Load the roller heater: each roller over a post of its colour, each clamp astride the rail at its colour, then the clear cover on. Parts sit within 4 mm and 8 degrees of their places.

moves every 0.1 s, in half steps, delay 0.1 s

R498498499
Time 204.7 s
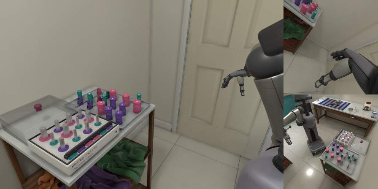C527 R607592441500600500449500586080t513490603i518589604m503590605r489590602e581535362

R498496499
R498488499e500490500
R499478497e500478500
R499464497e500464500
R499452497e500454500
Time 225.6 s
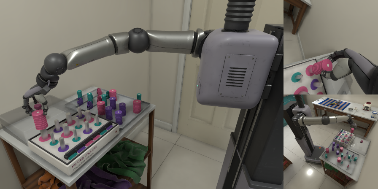C527 R409590388500600500400500506035t513516604i520563605m505563605r492536547e498533423

R501508498
R501518498
R503534499
R503546499t503518496r500501500
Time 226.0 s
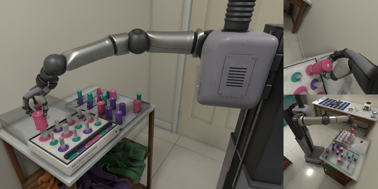C527 R409591388501600501400501506035t513516604i520563605m505563605r492536547e498534422

R503552499
R501550498
R503538499
R503526499t501514497i499493499m500494498
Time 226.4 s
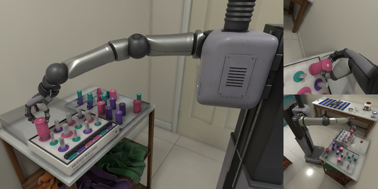C527 R409599388501600501400501506035t514515605i520563605m505562605r492536547e498539421

Rt500505500i500498500m500498500
R503506499t500499500i500501500m500501500
Rt500498500i500502500m500502500
Rt500497500i500503500m500503500
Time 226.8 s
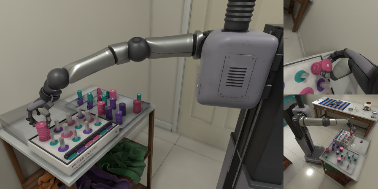C527 R409603388501600501400501506037t514514605i520564605m505563605r492537547e498541420

Ri500503500m500503500
Rt500498500i500502500
Rm500502500r500498503
Rt499499500r500499504
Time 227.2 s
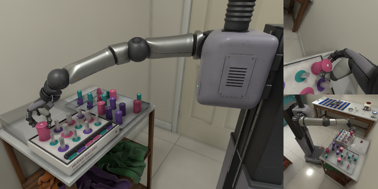C527 R409603388501600501400501506043t514511605i520567605m506567605r492536547e498541420

Rt499500500r500499504
Rr500499505
Rr500499504
Rr500499504
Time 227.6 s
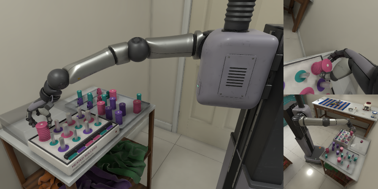C527 R409603388501600501400501506044t513511605i520567605m506567605r492534552e498541420

R501498498
hold
hold
hold
R503482499
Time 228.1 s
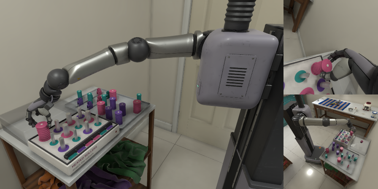C527 R409603388501600501400501506044t513511605i520567605m506567605r492534555e498541420

R504466500t500503500i500497500m500497500
R514456512t500505500
R529458527t500503500
R556474553t500506499i499497500m500497499
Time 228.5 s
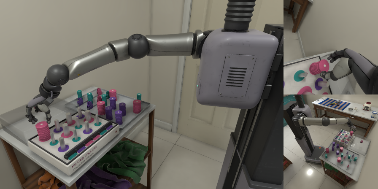C527 R410599389501600502400500506038t513514605i520565605m506565605r492534555e498538422

R582492576t499500500i499500500m499500500e528450633
R602506593m500501500
R612516601i500501500m500501500
R616520601
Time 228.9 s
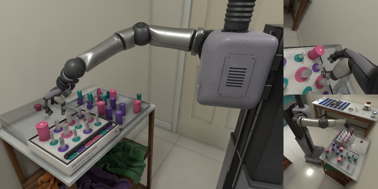C527 R422597401500600502400500506037t512515605i519564605m505565605r492534555e501530440

R616524601498500499500t500499500
R616526601
R616528601e589500609
R614530600e596510601
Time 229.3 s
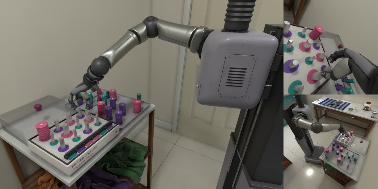C527 R440601418500600501400500506037t512514605i520564605m505564605r492534555e512526461

R611530598e604516594
R598530584498500499500
R581528569
R555524545
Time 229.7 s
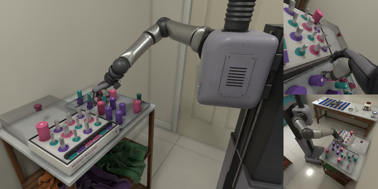C527 R457606434500600500400500506038t512514605i520564605m505564605r492534555e528528477

R533518527
hold
hold
hold
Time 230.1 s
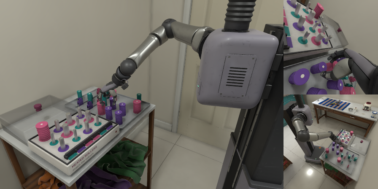C527 R462609438500600500400500506038t512514605i520564605m505564605r492534555e536530481

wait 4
R499500497
hold
R499500497
R499498497
hold
hold
R501510498
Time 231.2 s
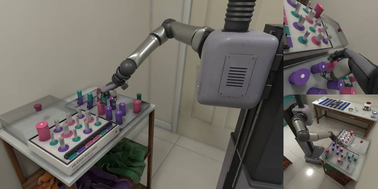C527 R462609438500600500400500506038t512514605i520564605m505564605r492534555e535530481

R501524498
R501532498
R501532498t500505500i500496500m500496500
R501524498t500506500i500495500
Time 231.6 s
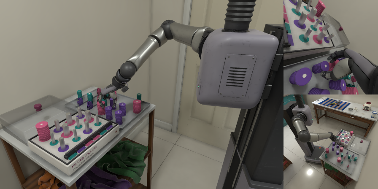C527 R462613438500600500400500506037t512514605i520564605m505564605r492534555e534531481

Ri500495500m500496500
R499506497t500505500i500495500m500496500
Rt500501499i500499500m500500501
Rt501508498i500497499m500498499r500500499
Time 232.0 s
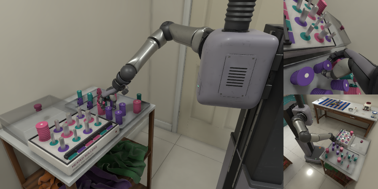C527 R462615438500600500400500506029t512518605i520560606m505560605r492534555e533532481

Rt502515496i499494498m500495498r500500497
R501500498t502518495i499492498m500492497
hold
Ri499492498r500500498
Rt501516496r500500498
R501490498r500500498
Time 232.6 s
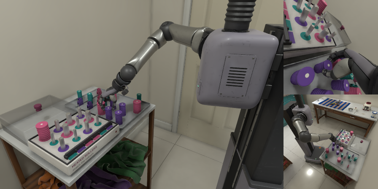C527 R462616438500600500400500506027t513520604i520560605m506560605r492534552e533532480

R501478498
R497450496r500500498
R493420492e514464503
R479398480e503456495
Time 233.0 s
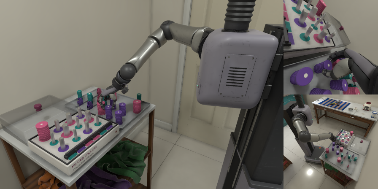C527 R462613438500600500400500506027t512520604i520559605m506560605r492534550e534531481

R459392462r500501498e481450481
R437402444e454456464
R417420426e428460443
R406440418
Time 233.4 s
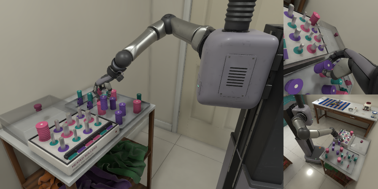C527 R457597434500600500400500506027t512520604i520559605m506560605r492535548e532523479

R398454411t502516496r500501499
R397466408
R394474407
R394482407
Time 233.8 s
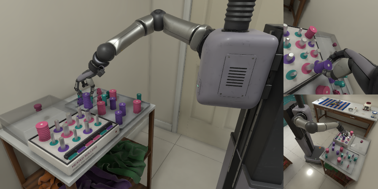C527 R441589421501600500400501506027t512520604i520559605m506560605r492536547e518519466

R395490408
R407500416
R424512430
R447518451499500502500
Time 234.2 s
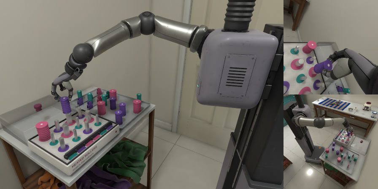C527 R424587407501600500400501506027t513520604i520560605m506560605r492536547e506522448

R469518472
R487514486
hold
hold
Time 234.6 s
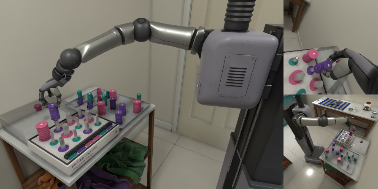C527 R417590400501600500400501506027t513520604i520560605m506560605r492536547e501526439

hold
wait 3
R502496501
R504496500
hold
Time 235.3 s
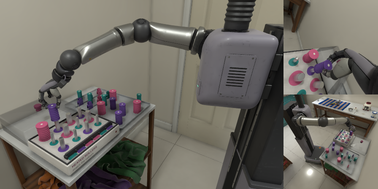C527 R417590400500600500400501506027t513520604i520560605m506560605r492536547e501527439

hold
R503498499
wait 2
R501502498
R502504496
R502512496498500499500
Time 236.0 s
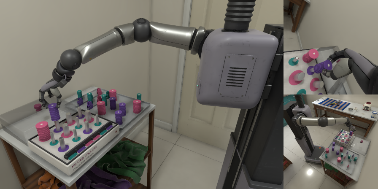C527 R417590400500600500400500506027t513520604i520560605m506560605r492536547e501527440

R502520496
R501534498
R501546498
R503552499
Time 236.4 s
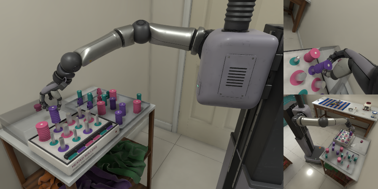C527 R417593400501600499400501506027t513520604i520560605m506560605r492536547e501528439

R503550499
R503538499
R503526499t501512498i499494499m500493498
Rt500504500i500498500m500498500
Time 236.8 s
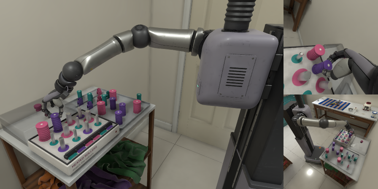C527 R417602400501600499400501506027t513520604i520560605m506560605r492536547e500532438

R501506498t500499500i500501500m500501500
Rt500498500i500502500m500502500
Ri500503500m500503500
Rt500499500
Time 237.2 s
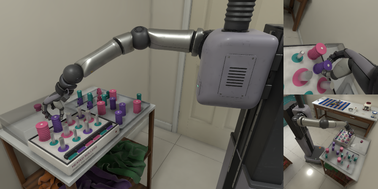C527 R417604400501600499400501506030t512518605i520561605m506562605r492536547e500534438

Ri500501500m500501500
hold
Rt500498500r500499503
Rr500499504
Ri500501500r500500505
Rr500499505
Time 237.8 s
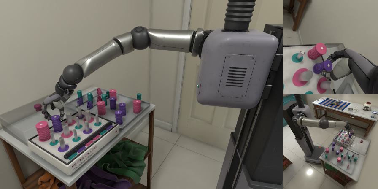C527 R417604400501600499400501506034t512516605i520563605m506563605r492535549e500534437

Rr500499504
Rr500499504
hold
R503490499
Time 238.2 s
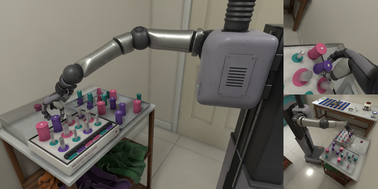C527 R417604400501600499400501506035t512516605i520564605m506563605r492534554e500534437

R504474500
R513458514t500494500i500505500m500505500
R527448535e520462552
R545456565502500501500e534460580
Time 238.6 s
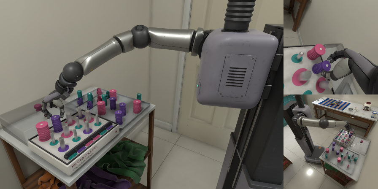C527 R417601401501600499400501506037t512515605i520564605m506564605r492534556e500532439

R564476591e548466601
R576496611e562476613
R583508620
R586514623
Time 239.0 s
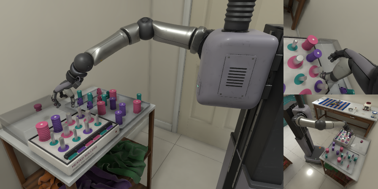C527 R425596414500600500400500506046t512510605i520568605m506568605r492534556e507526453

R588520624
R587524621
R585532621
R577542607e582520567
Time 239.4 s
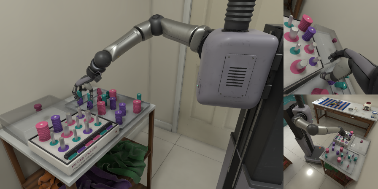C527 R439599434500600500400500506046t512510605i520568605m506568605r492534556e521525470

R563550586503500499500e567526549
R544548558e544530533
R524538531e523522517
R510524515500500500500e508512506
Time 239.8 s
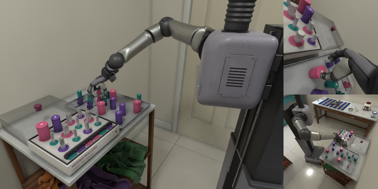C527 R450606449500600500400500506046t512510605i520568605m506568605r492534556e532528479

hold
hold
hold
hold
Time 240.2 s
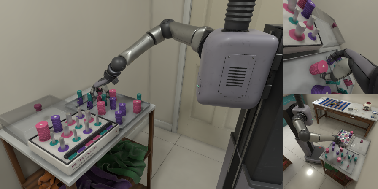C527 R451609451500600500400500506046t512510605i520568605m506568605r492534556e533530480

hold
hold
hold
R500498496
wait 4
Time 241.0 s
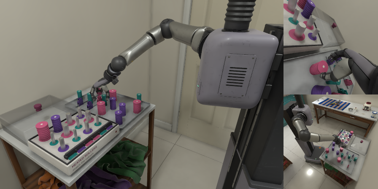C527 R451609451500600500400500506046t512510605i520568605m506568605r492534556e533530480

R499512497
R499524497
R499532497
R502530496t501506500i500496500m500496500
R501522498502500501500i500495500m500495500
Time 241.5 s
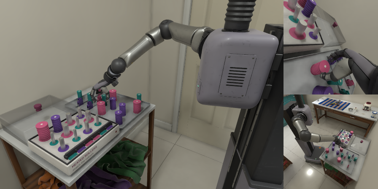C527 R450612451500600500400500506046t512510605i520568605m506568605r492534556e532531480

R501514498t501506500i500495500
Rt500505500i500495500m500495500
Rt500500499i499500500m499500500
Rt500506499i500498500m500497499r500500499
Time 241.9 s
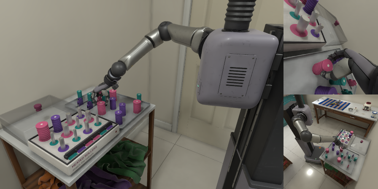C527 R450615451500600500400500506037t513514605i520564605m506564605r492534556e531532479

Rt501514497i499495499m500495498r500500497
Rt501518497i500492499m500492498
hold
Rt501517497i499491499m500491498r500500498
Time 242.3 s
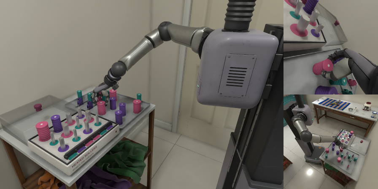C527 R450616451500600501400500506035t513516604i520563605m505564605r492534553e531532479

Rr500500498
R501492498r500500498
R501478498i499492498r500500498
R498452495
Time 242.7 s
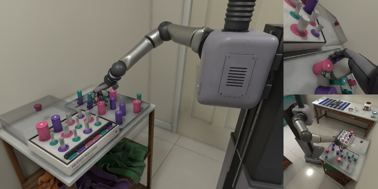C527 R450615451500600500400500506034t513516604i520563606m506564605r492534551e531532479

R496422491r500500498e515468506
R485400474
R471394453
R455404428r500501498
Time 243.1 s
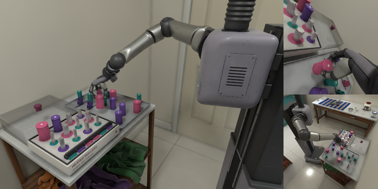C527 R449604449500600501400500506034t513516604i520563605m506564605r492534549e533528480

R442420410
R433438396
R427452391
R426466388r500501500e419496418
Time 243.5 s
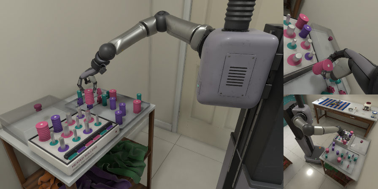C527 R440591436500600501400500506034t513516604i520563605m506564605r492535547e525521473

R425476385
R433488396
R447500413
R463510437
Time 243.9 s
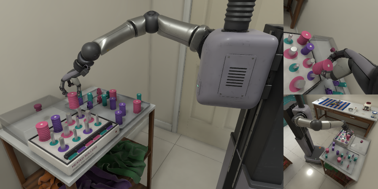C527 R428588418500600501400500506034t513516604i520563605m506564605r492536547e512521459

R479514464
R491510484
hold
hold
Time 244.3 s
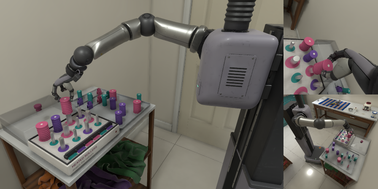C527 R424590412500600501400500506034t513516604i520563605m506564605r492536547e507523452

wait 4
R504498497
hold
hold
hold
R502502496501500498500
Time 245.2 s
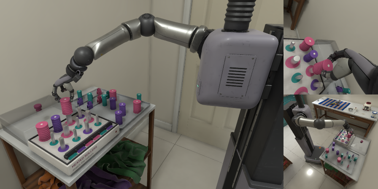C527 R424590412500600501400500506034t513516604i520563605m506564605r492536547e507523452

R502504496
R502512496503500499500
R502520496503500499500
R504534497
